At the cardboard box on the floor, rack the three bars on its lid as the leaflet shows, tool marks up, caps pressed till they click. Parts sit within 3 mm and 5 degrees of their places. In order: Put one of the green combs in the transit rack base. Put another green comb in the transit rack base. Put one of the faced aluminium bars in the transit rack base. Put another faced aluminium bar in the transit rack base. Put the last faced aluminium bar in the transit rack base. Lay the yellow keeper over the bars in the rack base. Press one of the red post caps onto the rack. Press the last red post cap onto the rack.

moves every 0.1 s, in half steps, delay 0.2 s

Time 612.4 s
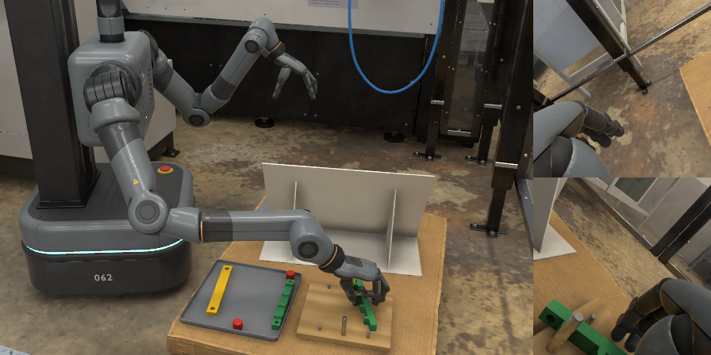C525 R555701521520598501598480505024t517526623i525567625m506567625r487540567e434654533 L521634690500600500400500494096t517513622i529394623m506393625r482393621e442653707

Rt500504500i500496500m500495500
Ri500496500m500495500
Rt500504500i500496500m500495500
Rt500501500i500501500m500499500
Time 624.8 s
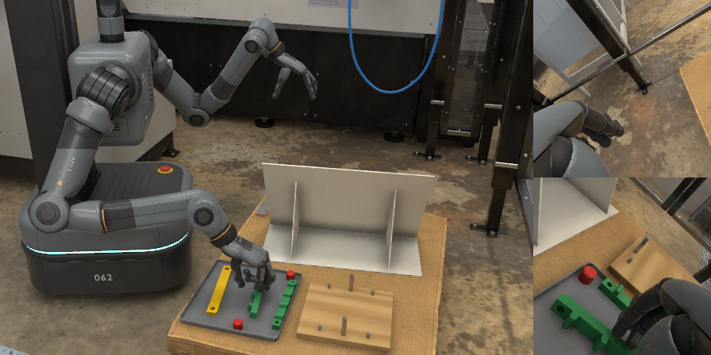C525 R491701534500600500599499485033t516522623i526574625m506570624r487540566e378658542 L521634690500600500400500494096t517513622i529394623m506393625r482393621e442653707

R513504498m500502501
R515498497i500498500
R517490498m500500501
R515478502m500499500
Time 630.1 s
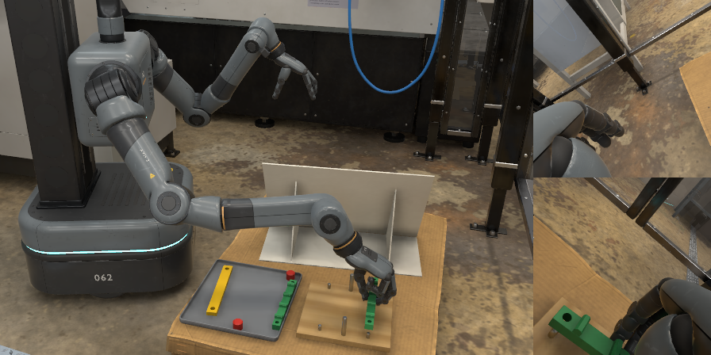C525 R558697516502600500597498477012t516532623i525560625m506560624r487542556e446651537 L521634690500600500400500494096t517513622i529394623m506393625r482393621e442653707

R500518500500500500500
R498518499
R500510500
hold
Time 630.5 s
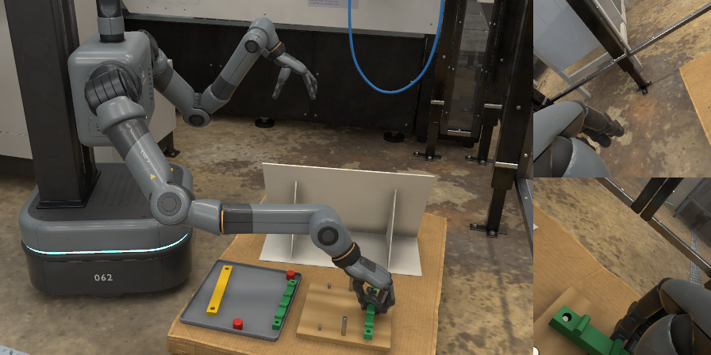C525 R558702516502600500597498477012t516532623i525560625m506560624r487542556e446651538 L521634690500600500400500494096t517513622i529394623m506393625r482393621e442653707

hold
Rt503517495i499491497m500492497
Rt500499500i500499500m500499500
Ri500501500m500501500
Rt500499500i500501500m500501500
Rt500498500i500502500m500502500
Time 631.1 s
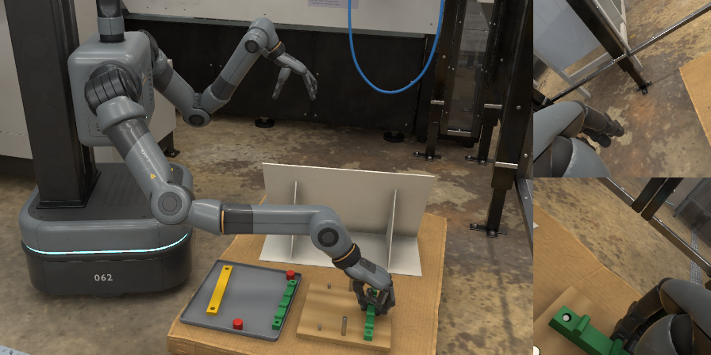C525 R559702516503600500597498477015t516530624i525562625m506562625r487542556e446651538 L521634690500600500400500494096t517513622i529394623m506393625r482393621e442653707

Rt500497500i500502500m500502500
Rt500491500i501508499m500508499r500499504
Rt501490500r500499505
Rt501490500m500505500r500499505
Rr500499506
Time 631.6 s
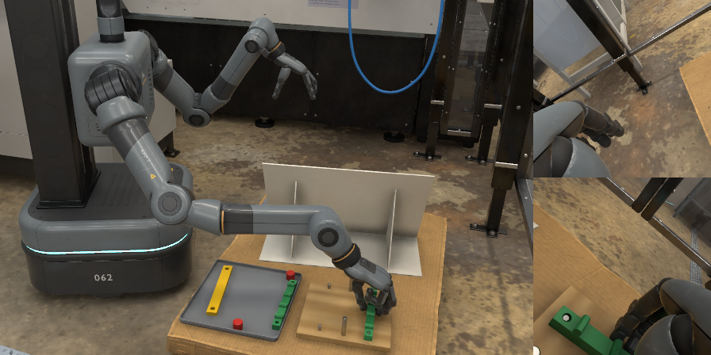C525 R559702516503600500597497477025t516526623i525567625m506568624r487541559e446651538 L521634690500600500400500494096t517513622i529394623m506393625r482393621e442653707

R497490501t500504500i500496500m500496500r500499506
R495468502m500495500
R482446511499500497500i500496500m500495500
R459436528498500492500t500504500i500496500m500495500
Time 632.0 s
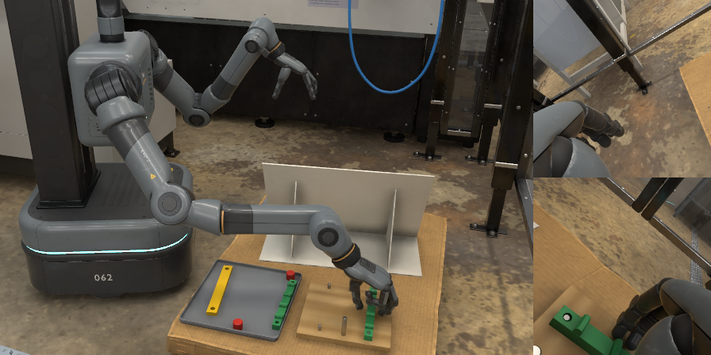C525 R558701516502600500597498477029t517523623i525568624m506568624r487540566e445651537 L521634690500600500400500494096t517513622i529394623m506393625r482393621e442653707

R435450542498500487500i500496500m500495500
R418472553497498485500t500503500i500496500m500495500
R409492557495498484500t500503500i500496500m500495500
R406504558495500484500t500503500i500495500m500495500
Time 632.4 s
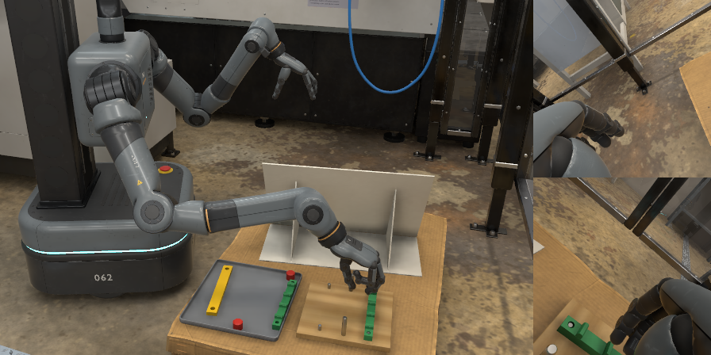C525 R548689522510599498597490477018t517528623i525563624m506562625r487540567e428659537 L521634690500600500400500494096t517513622i529394623m506393625r482393621e442653707

R406512558495500484500t500504500i500495500m500495500
R408518559495498484500t500504500i500495500m500495500
R419518551497498485500t500504500i500495500m500495500
R436514540500498488500t500504500i500495500m500496500
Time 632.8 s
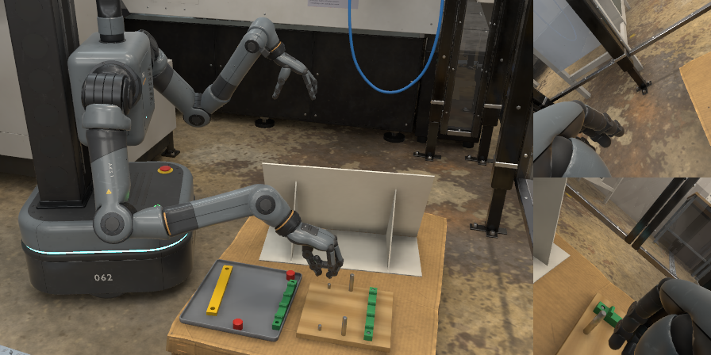C525 R528690534523597494594476478008t517532623i524558625m506556625r487540567e402666545 L521634690500600500400500494096t517513622i529394623m506393625r482393621e442653707

R460510526498498495500t500504500i500496500
R484506512499500497500t500504500
Rt500504500
Rt500504500
